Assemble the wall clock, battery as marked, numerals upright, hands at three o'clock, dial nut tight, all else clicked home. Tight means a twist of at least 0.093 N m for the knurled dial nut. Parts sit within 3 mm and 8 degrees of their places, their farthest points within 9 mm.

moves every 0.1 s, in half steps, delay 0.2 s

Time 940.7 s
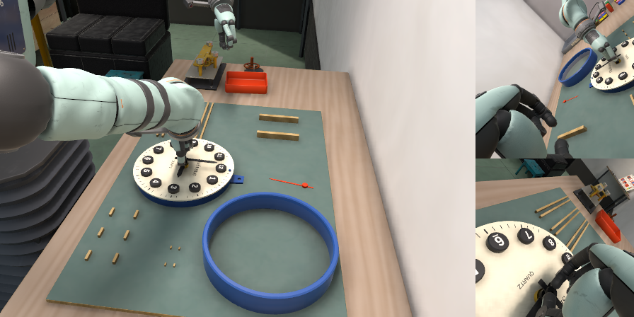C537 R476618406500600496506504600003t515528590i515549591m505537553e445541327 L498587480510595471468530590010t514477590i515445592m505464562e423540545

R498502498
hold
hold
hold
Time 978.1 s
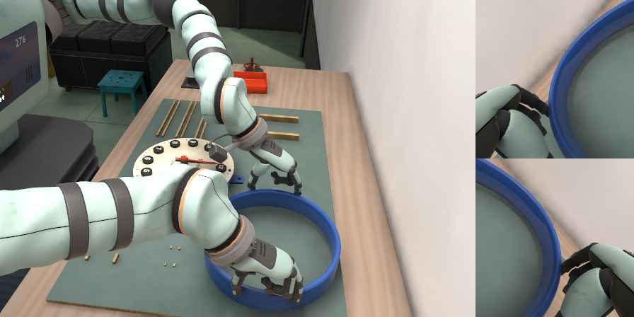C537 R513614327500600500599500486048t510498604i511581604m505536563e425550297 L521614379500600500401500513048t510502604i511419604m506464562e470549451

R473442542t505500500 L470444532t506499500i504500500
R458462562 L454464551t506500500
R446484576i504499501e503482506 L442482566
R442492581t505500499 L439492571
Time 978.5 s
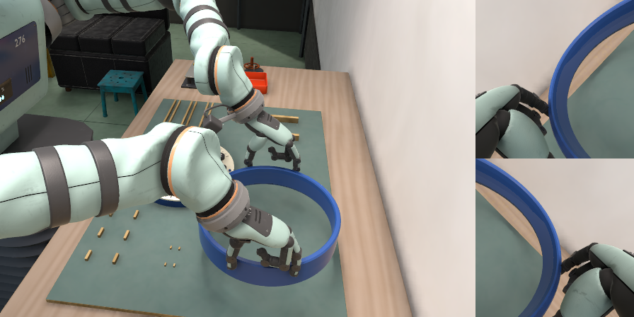C537 R510602332500600500599500485048t511498604i512581604m505536563e423545296 L517602385501600500401501513048t511502604i512419604m506464562e471540460

R441494583 L439494571t507500500e495466565
R441496583t506500499i504499501 L437496571i504501501
R439496583 L437496571t507500499
R441496583i504498501 L439496571
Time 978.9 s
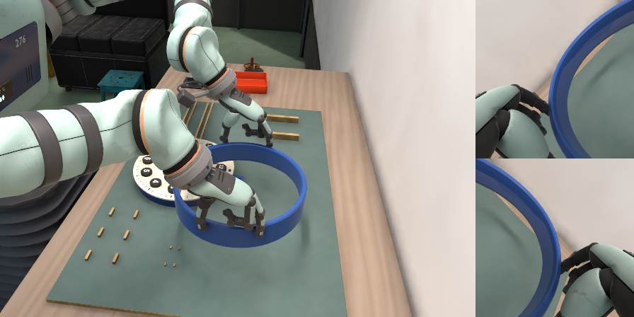C537 R497601348501600500599499485048t511498603i512581604m505536563e424542298 L505602401501600499401501513048t511502604i512419604m506464562e470532477

R441494583t507500501 L439496571t507500499
R441496583 L439496571
R441496583 L439496569t507500500
R444502578t507501500 L442502564
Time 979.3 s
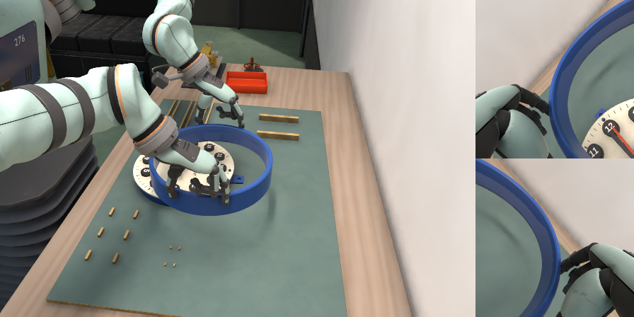C537 R485601364501600500599499485049t512497603i512581605m505536563e430540303 L492602417501600499401501513048t512502603i513419604m506464562e466529492

R451510567t508501500 L449510555i504502501
R466524547 L464522535
R482534529t508501500 L480534515t508500501
R492536513 L490534501
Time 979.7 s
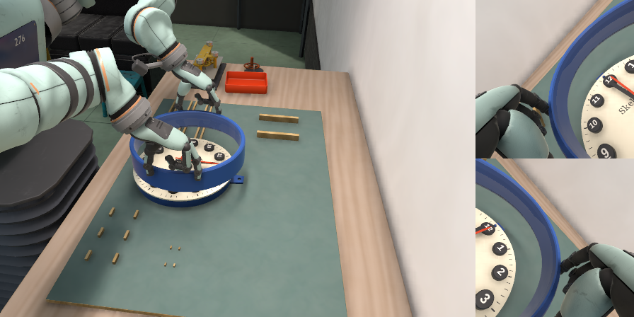C537 R474603378500600500599500486048t512498603i512581605m505536563e438540311 L481604431501600499401501513048t512502603i512419604m506464562e463529503

R497528506i504498500 L495526495502502500500
R497512506 L495512495i504502500
Rt507502500 L495500495t507499500
L495496495
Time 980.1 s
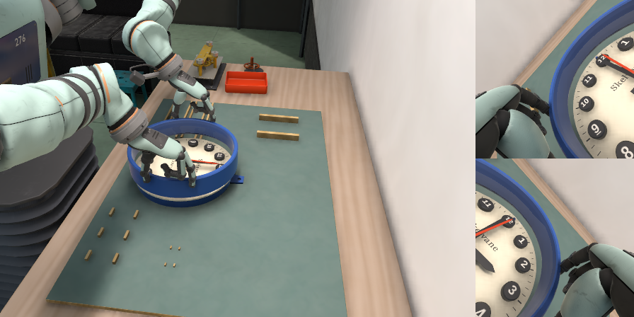C537 R473611380500600500599500486048t512498603i512581604m505536563e440544312 L480611433500600500401500514049t512503604i512419605m506464562e464533502

Lt506499500
R499498506t507501500
R497500506 L495498495t505499500
R493500509t506501500i504497501 L491500495
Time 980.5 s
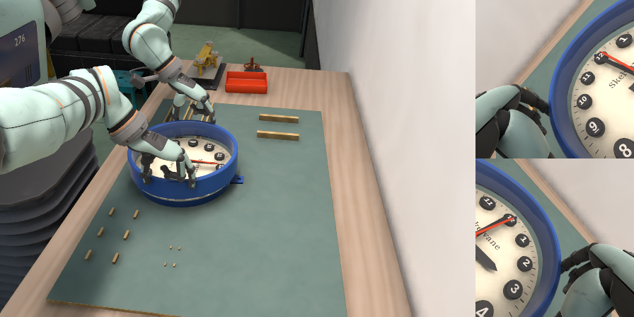C537 R473611380500600500599500486048t512499603i512581604m505536563e440544312 L480612433500600500401500514048t512502604i512419604m506464562e464534502

L491498495t504499500i504502501
R497498506t506500500 L493496495
R497506506 L495504495t504499500
R499512506 L497512492
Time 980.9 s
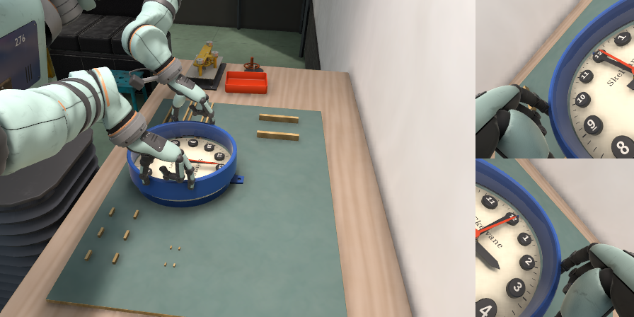C537 R472612380500600500599500486048t512499603i512581604m505536563e441544313 L479612433500600500401500513048t512502603i512419604m506464562e465534502

R499510508t505501500i504497501 L497508492
R499506510i505497502 L495504493
R497502510 L495504493t504500500
R497504510i506496502 L495506493i505504501
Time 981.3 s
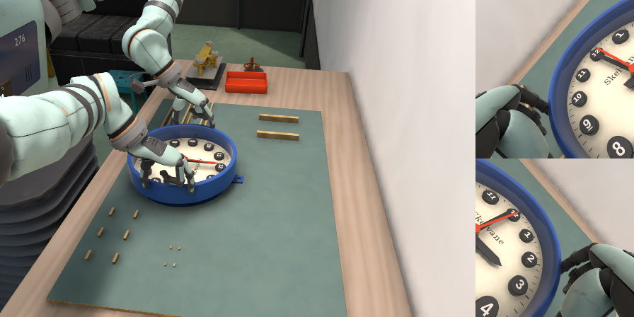C537 R472614380500600501599500485048t511498603i512581604m505536563e441546313 L479614433500600500401500513048t511501603i512418604m506464562e466536501

Rt506500500 Li506505502
hold
Ri506494501 Li506506502
hold
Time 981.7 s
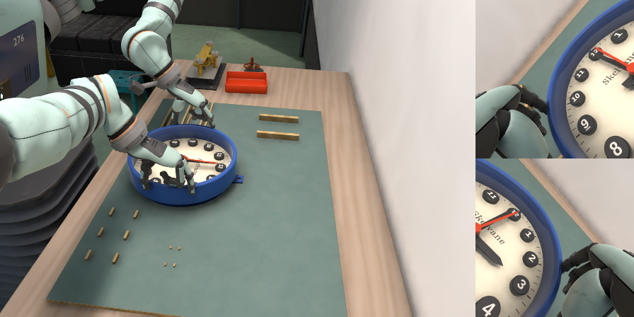C537 R472615380500600501599500485048t510498603i512582604m505536563e442547313 L479615432501600500401501513048t510501603i511417604m506464562e466536501

Rt507500501i506493501 Li506507502
R496500503i507494502 L496502503
R495498495i507493502 L497500508i507507502
R495496491 L498498514t504500501i506507502
R494494487i504494501 L498496516
R492482487t500501500 L496484517t499500501i502506501
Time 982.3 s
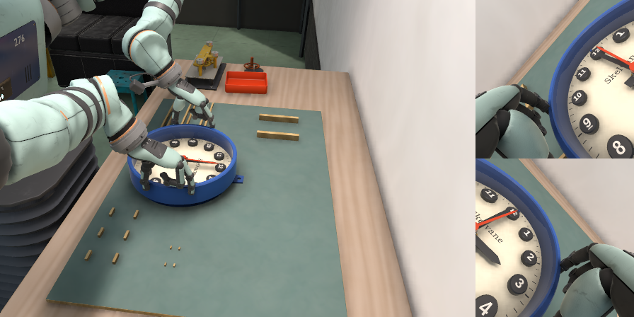C537 R472614379500600501599500485049t514497604i516581605m505536563e440546311 L480615434501600500401501513048t514502603i516419605m506464562e465536503

R494466487t497500500i499497500e482472486 L498470514500500500500t498500500
R495448491i496503499 L499454510i496497499
R499438490i495505499 L501442510i495495498
R508440467i496505499 L511438523i495495498
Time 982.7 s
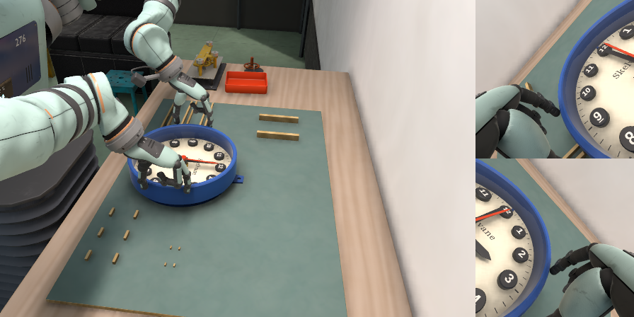C537 R471610376500600501599500486045t515498604i518575606m505536563e436541308 L480611437500600500401500514045t514502604i519425606m506464562e461533508

R516450439t499500500 L526444543i497497499
R521466414 L541460565
R525478402 L551476580e443506570
R527484401 L554482583
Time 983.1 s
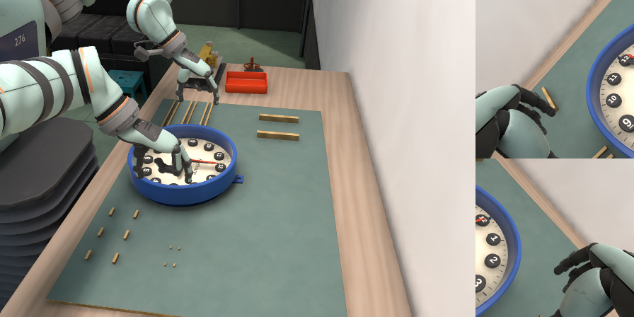C537 R474598367500600501599500486048t513498604i513580605m505536563e423536299 L484599444500600500401500514047t513502604i513420604m506464562e452529520

R526486408 L551484578
R519488429 L538488559
R510492452 L524492539
R505494475 L511494521
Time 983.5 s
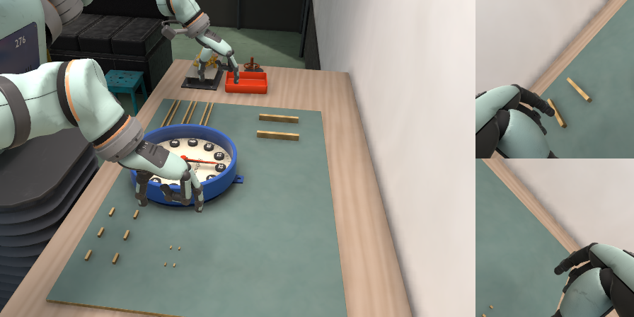C537 R480595346500600501599500486048t513498604i513580605m505536563e408538291 L496595461500600500401500514047t513502604i513420604m506464562e441531531

hold
hold
hold
hold
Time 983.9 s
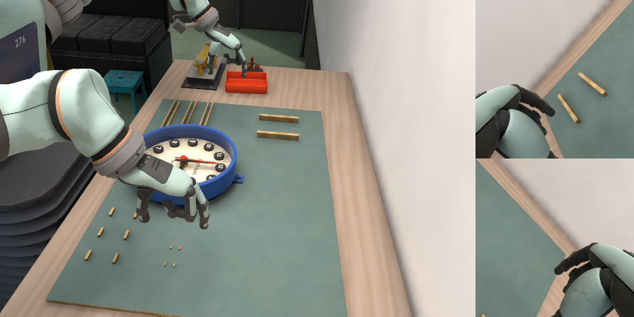C537 R481595341500600501599500486048t513498604i513580605m505536563e406538290 L498595465500600500401500514047t513502604i513420604m506464562e440531532

hold
L498496498
L497496496
hold
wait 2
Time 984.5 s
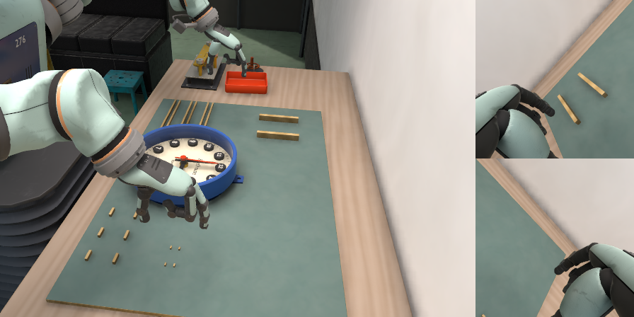C537 R481595341500600501599500486048t513498604i513580605m505536563e406538290 L498595464500600500401500514047t513502604i513420604m506464562e440531532

hold
hold
hold
hold
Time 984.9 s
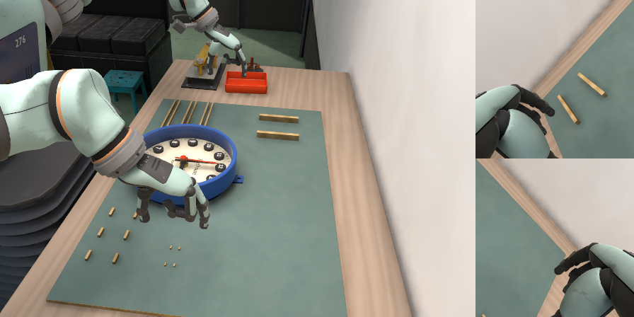C537 R481595341500600501599500486048t513498604i513580605m505536563e406538290 L498595464500600500401500514047t513502604i513420604m506464562e440531532

hold
hold
hold
hold
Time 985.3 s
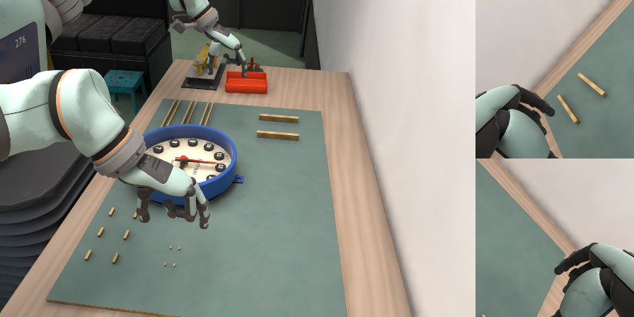C537 R481595341500600501599500486048t513498604i513580605m505536563e406538290 L498595464500600500401500514047t513502604i513420604m506464562e440531532

done
